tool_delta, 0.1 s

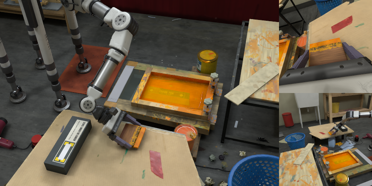R -81 1086 914, 78 57 -26, -31 0 -95, 107. Base. Camera 1359, -3 68 73, 100 5 0

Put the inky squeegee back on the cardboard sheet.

R495499504500500500503 B500500500
